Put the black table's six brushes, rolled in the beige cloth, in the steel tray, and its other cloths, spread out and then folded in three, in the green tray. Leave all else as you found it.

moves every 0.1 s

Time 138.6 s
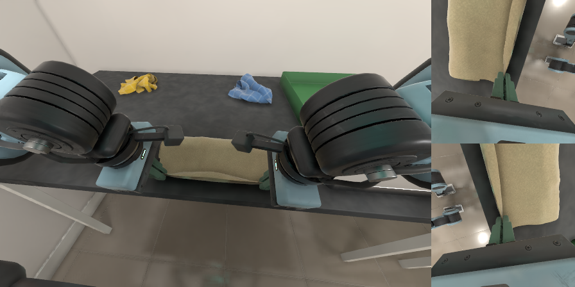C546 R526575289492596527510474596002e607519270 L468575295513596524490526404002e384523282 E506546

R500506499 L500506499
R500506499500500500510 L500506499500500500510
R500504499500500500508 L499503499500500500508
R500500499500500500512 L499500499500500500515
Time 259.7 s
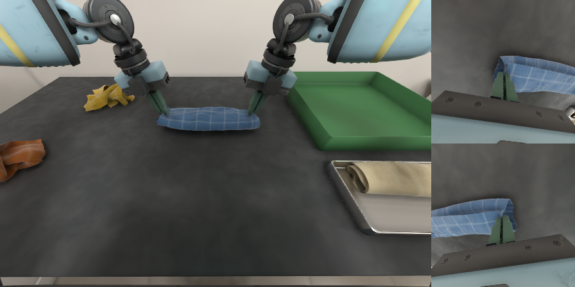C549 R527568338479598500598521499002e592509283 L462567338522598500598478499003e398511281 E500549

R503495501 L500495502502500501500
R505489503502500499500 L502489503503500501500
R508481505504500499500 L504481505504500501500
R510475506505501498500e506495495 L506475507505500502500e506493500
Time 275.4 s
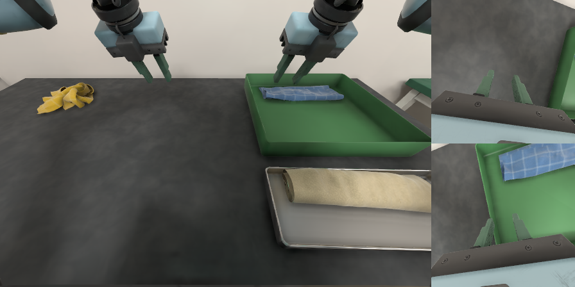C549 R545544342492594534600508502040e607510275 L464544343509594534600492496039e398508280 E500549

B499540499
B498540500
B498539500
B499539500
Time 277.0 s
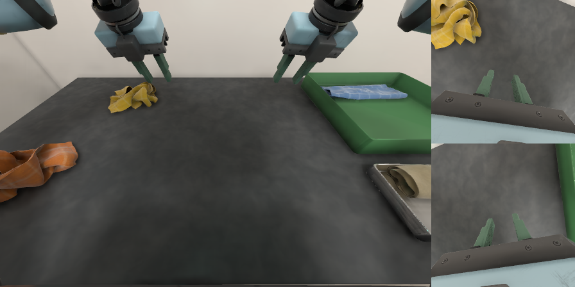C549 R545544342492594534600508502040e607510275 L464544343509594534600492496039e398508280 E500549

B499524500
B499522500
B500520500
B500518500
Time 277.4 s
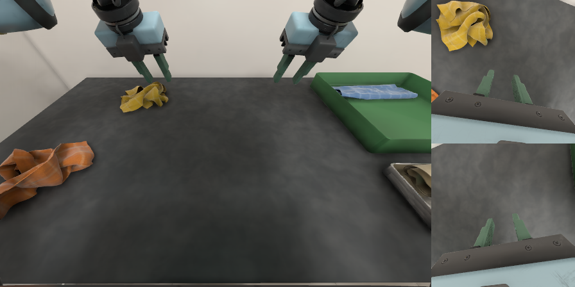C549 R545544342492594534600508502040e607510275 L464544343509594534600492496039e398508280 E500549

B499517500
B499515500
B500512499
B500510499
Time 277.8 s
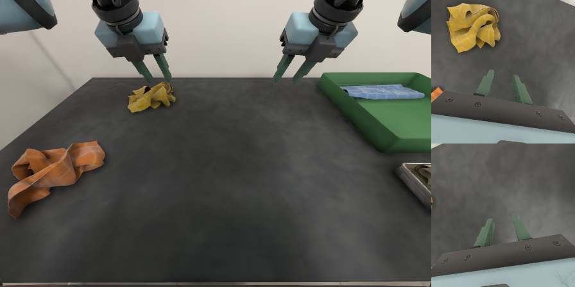C549 R545544342492594534600508502040e607510275 L464544343509594534600492496039e398508280 E500549

L501500501 B500508500
B500506500
B500504500
hold
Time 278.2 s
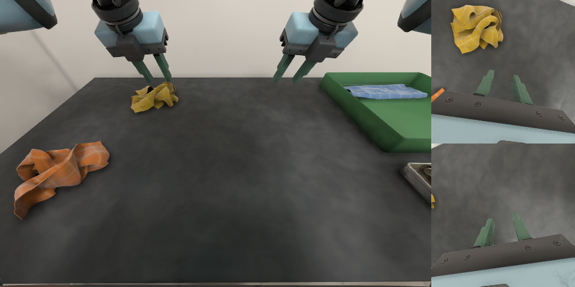C549 R545544342492594534600508502040e607510275 L464544343509594534600492496039e398508280 E500549

hold
hold
E506497
E528488
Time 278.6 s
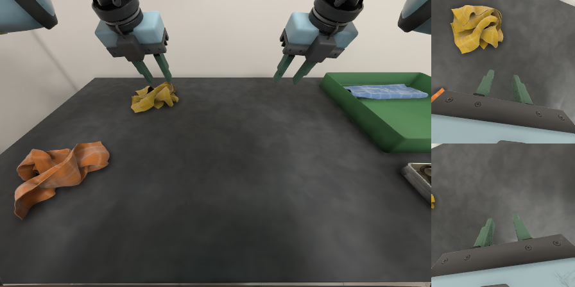C549 R545544341492594534600508501040e607510275 L464544343509594534600492495039e398508281 E500549

E556476
E574468
E571470
E547480
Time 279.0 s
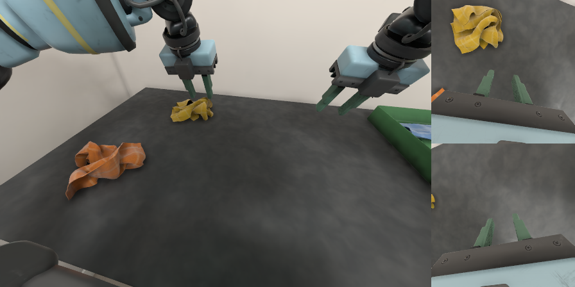C542 R572547324501594535597508475040e615512244 L495546347517594530595492470039e415511304 E515542

hold
hold
hold
hold
hold
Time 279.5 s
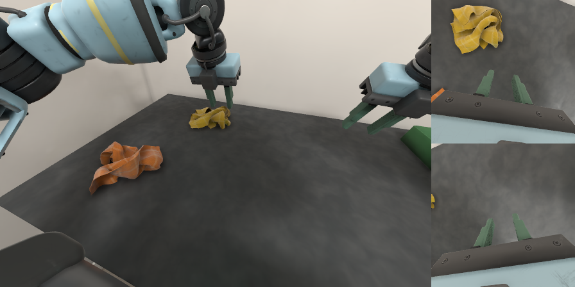C540 R580547318504594535594508468040e616513234 L504547347520594529592492462039e421511310 E520540

hold
L494502504501501500500
L486504508503501500497
L476508513504502500500
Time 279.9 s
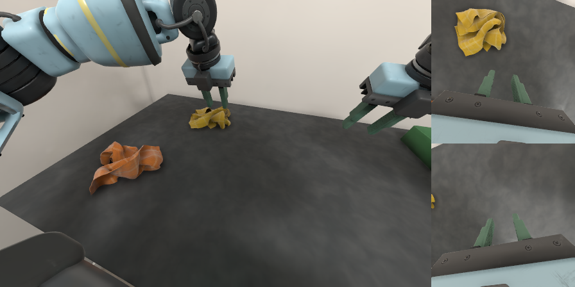C540 R580547318504594535594508468040e616513234 L500548349520593531592493461036e418512310 E520540

L469511517505503501500
L465514521506504501500
L464515522507504501500
L467517520507504501500
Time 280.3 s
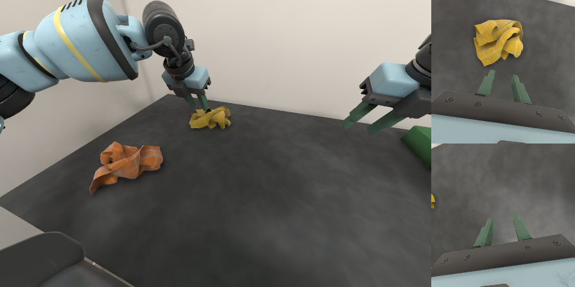C540 R580547318504594535594508468040e616513234 L485554358521590538589498455036e405518308 E520540

L472519516506504500496e475512493
L479524514504503499500
L484529512503503499500
L489529509502502499500
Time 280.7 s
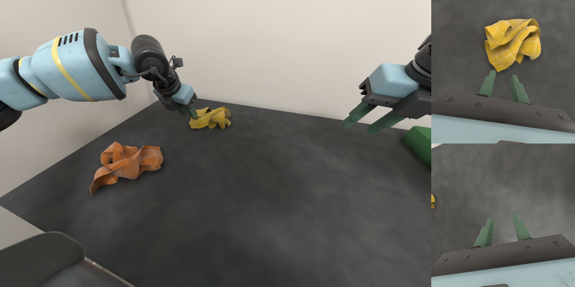C540 R580548318504594535594508468040e616513234 L477566364524587542587500450032e396525306 E520540

L492524507502501499500
L496513504501501500500
L498504501
hold
hold
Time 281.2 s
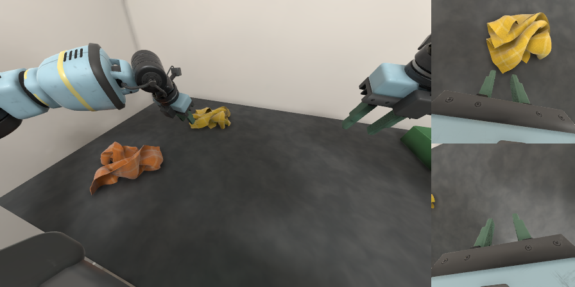C540 R580548318504594535594508467040e616513234 L475571365525587543586500449032e393529305 E520540

L502505503
L504510506
L505514508
L504515508
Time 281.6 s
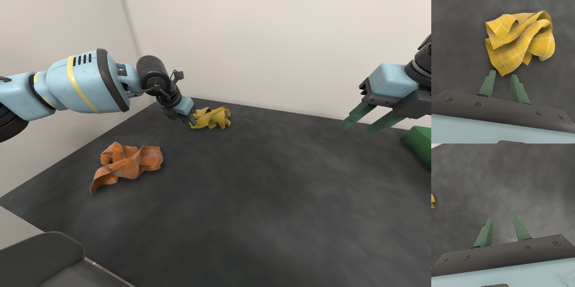C540 R580548318504594535594508467040e616513234 L476574368525587543586500450032e395530307 E520540

L503514506
L503511505
L502508503
L501506502
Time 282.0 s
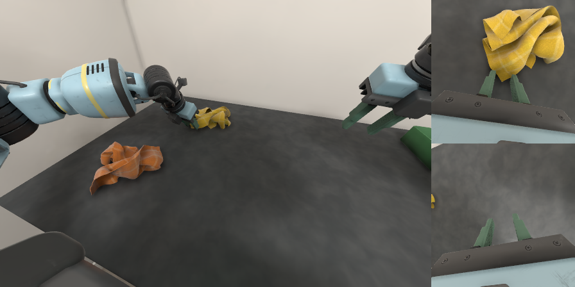C540 R580548318504594535594508468040e616513234 L478579370525587543586500449032e397532308 E520540

hold
hold
L500500500500500500494
hold
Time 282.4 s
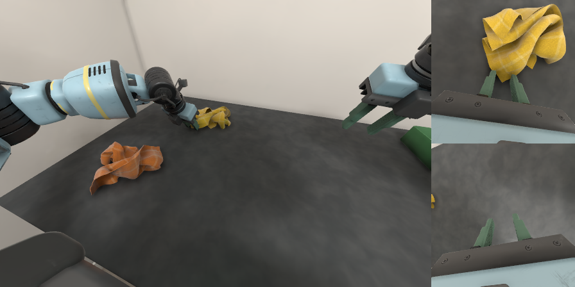C540 R580548318504594535594508468040e616513234 L478580370525587543586500449026e397532308 E520540

hold
hold
L500500500500500500493
hold
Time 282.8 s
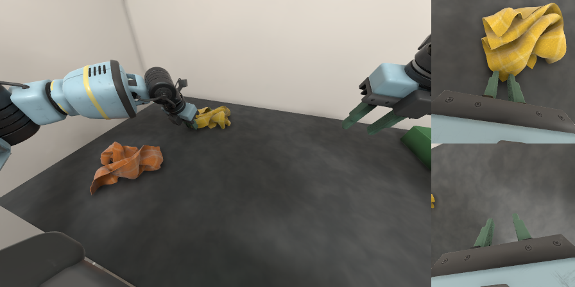C540 R580548318504594535594508468040e616513234 L478580370525587543586500449019e397532308 E520540

L500500500500500500493
hold
L500499500500500500494
L500499500500500500494e499496499
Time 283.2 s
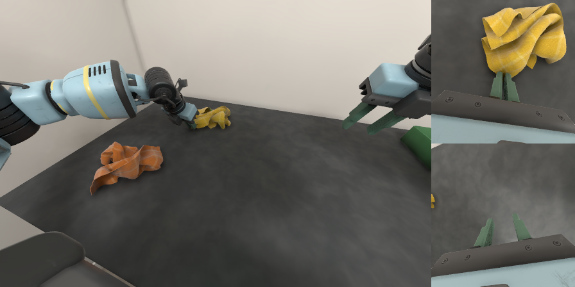C540 R580548318504594535594508468040e616513234 L478580370525587543586500449006e397532308 E520540

L500500500500500500495
hold
L500500500
hold
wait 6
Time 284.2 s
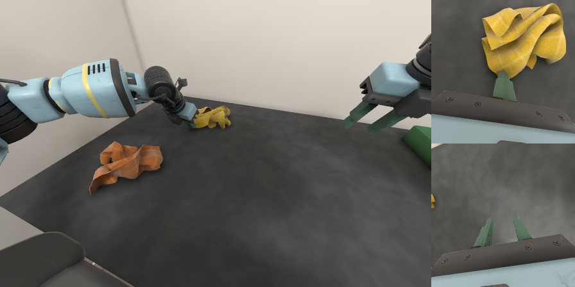C540 R580547318504594535594508468040e616513234 L478580370525587543586500449000e397531308 E520540

L500496500498500501510
L500492500496500502520
L500491501495500503500
L501492500493500504515
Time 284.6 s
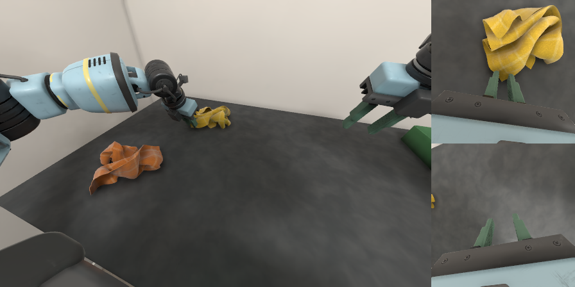C540 R580547318504594535594508467040e616513234 L478577370523589539586500450020e399530309 E520540

L501496501491500505500
L501500502489500506508
L501502502490500506500
L502502502492500505500
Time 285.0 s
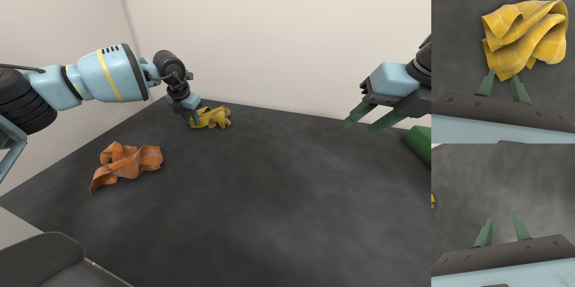C540 R580547318504594535594508467040e616513234 L478576371515596525586500449036e408528312 E520540

L501503501495500503500
L500505500
L500508500
L500509500
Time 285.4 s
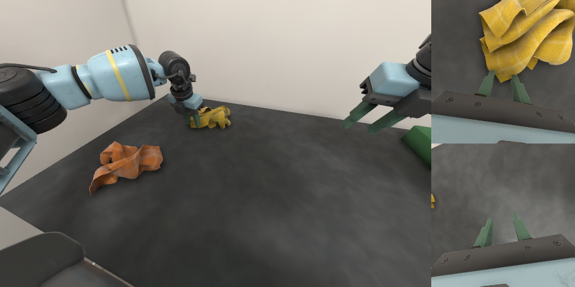C540 R580547318504594535594508468040e616513234 L478578371512597521586500449036e411528313 E520540

L500508500
L500506500
hold
L500501500
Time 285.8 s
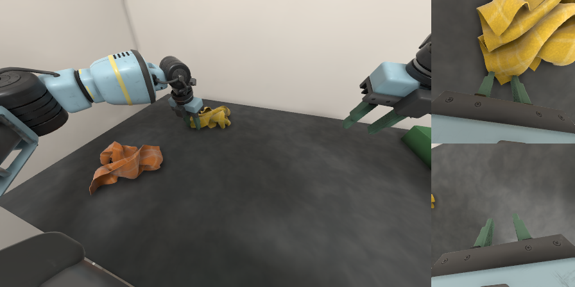C540 R580547318504594535594508467040e616513234 L478581371512597521586500449036e410529313 E520540

hold
hold
L500501501
L500502501
hold
hold
L500502500500500500495
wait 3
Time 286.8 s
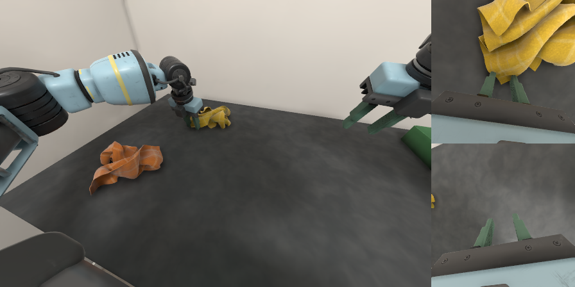C540 R580547318504594535594508467040e616513234 L478581371512597521586500450031e410529313 E520540

L501502500500500500495
hold
hold
L500502500
L500502500500500500496
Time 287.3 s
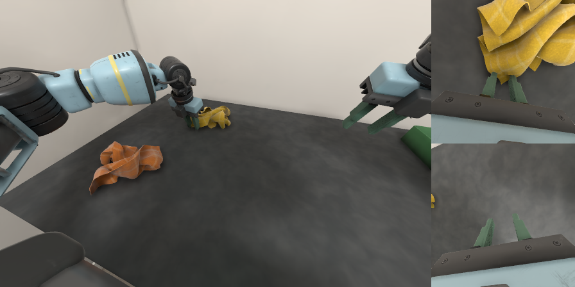C540 R580547318504594535594508467040e616513234 L478581371512597521586500450026e410529313 E520540

hold
hold
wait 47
L500502500500500500495
hold
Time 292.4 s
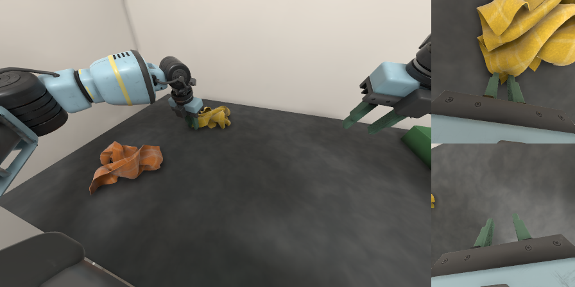C540 R580547318504594535594508468040e616513234 L478581371512597521586500450018e410530313 E520540

hold
hold
L500501500499500500495
hold
hold
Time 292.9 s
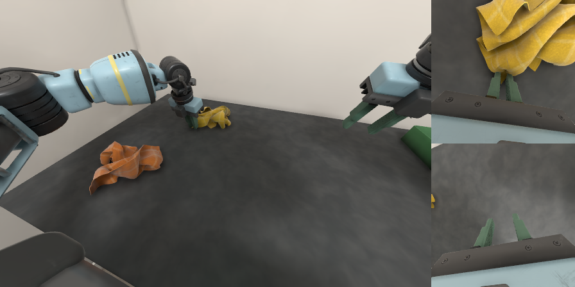C540 R580547318504594535594508467040e616513234 L478581371512597521586500450013e410530313 E520540

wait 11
L500501500500500500494
L500501500500500500494
L500501500500500500494
hold
hold
hold
L500501500500500500495
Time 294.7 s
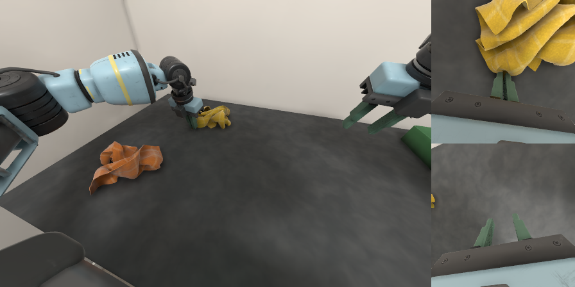C540 R580547318504594535594508467040e616513234 L478581371512597521586500450004e410529313 E520540

hold
hold
hold
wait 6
R498498499502498500500 L501492501502500499500
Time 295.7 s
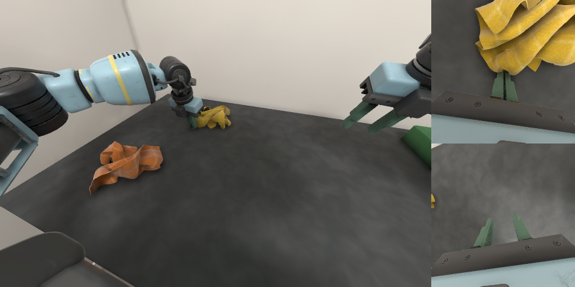C540 R580547318504594535594508467040e616513234 L478581371512597521586500450002e410529313 E520540

R496495499505496501500 L502483501504500498500
R494492498507493502500 L503473501506500497500
R493492497508492502500 L503467502507500496500e492486494
R493492497508492501500 L504466502507501495500e492486494
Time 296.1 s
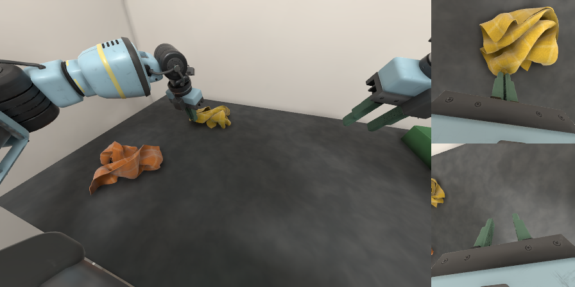C540 R577544317499590544597513477040e619514230 L479571372516594529586500450002e408526311 E520540

R493492497508492501500 L504467500507502495500
R493492497508492502500 L504468500508502495500
R493492497508492502500 L504468500508502495500
R493491497508492502500 L506466500508502494500
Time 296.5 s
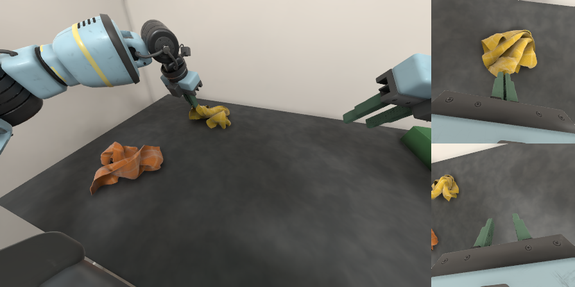C540 R574541316491584554598517491040e622516226 L481557372525589539585500447002e404522309 E520540

R493490497509492502500 L506466499509502494500
R492491497509492502500 L506465499509503495500
R492491497509492502500 L506465498509503495500e495489494
R492491497508491502500 L507465498509502494500e496491495
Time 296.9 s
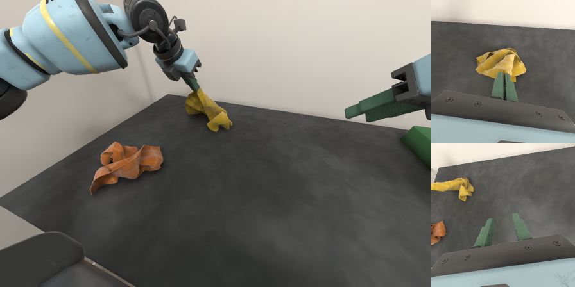C540 R571537314481575563598519506040e625519221 L484541371533580549583500444002e402518307 E520540

R492490496508491502500 L507464498509502494500e498499499
R492489496509491502500 L508463496508504494500
R491490496510491502500 L509464494506505494500
R491490496509491502500 L510463492506506494500
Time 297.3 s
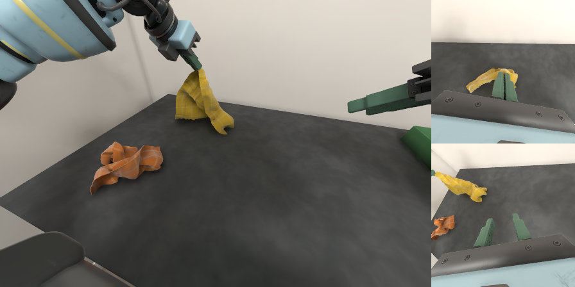C540 R567532313470566569595520522040e628522217 L488525369543571556580499440002e401516306 E520540

R491489495509491502500 L510462491507506494500e503499501
R491489495510491503500 L511462489507506494500
R491489495510490503500 L511462488506506495500
R491489495510490502500 L512460486506506495500e507495501
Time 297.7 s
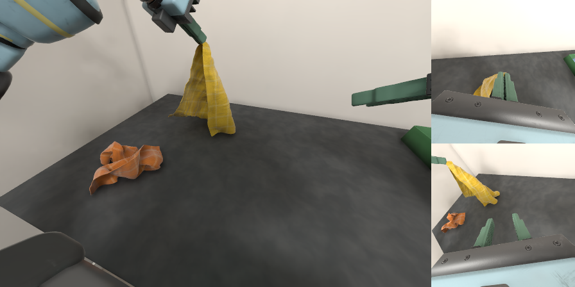C541 R563528311460555573591519536040e630526213 L492510365553562558574499433002e402514305 E520540

R491489495510491502500 L512461484506505494500e508496502
R491489495509491502500 L512463484506505494500e508494501
R491489495509491502500 L512462483506506494500
R492490495509491502500 L513464483506506494500e510495502
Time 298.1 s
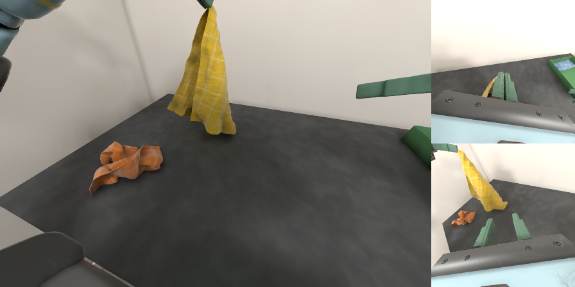C540 R559522308447542573584515553040e631529211 L497491358564550558568499426002e406512306 E520540

R492490495509491502500 L513464482506506494500e511495502
R492491495509492502500 L513464481506506494500e510492500
R492490494509492502500 L514462477505506493500
R492489494509491502500 L516460473505507493500e515490500
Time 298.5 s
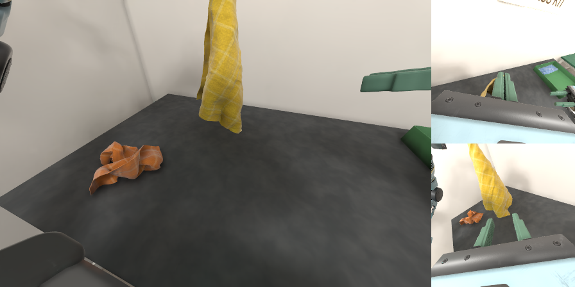C541 R555518306436530571576509564040e632533210 L503475349573539556561499421002e410508306 E520540

R492490494509491502500 L517461471505507493500e519492502
R492491495508492502500 L516464473505507493500
R493492495507493502500 L514468475504506494500
R495494496505494501500 L510476480503505495500
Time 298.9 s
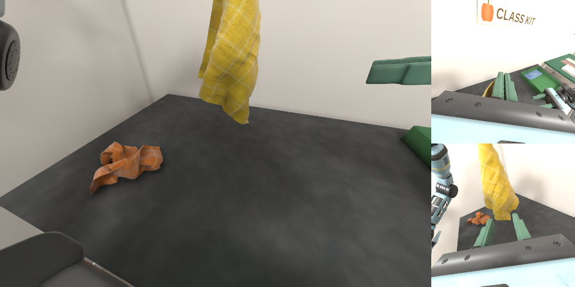C540 R552514303427520566567502574040e632536211 L510459337582528550552500415001e417504306 E520540

R497496497503496501500 L507484487502503497500e509497500
L503493494
R499499500501500500500
L500500500
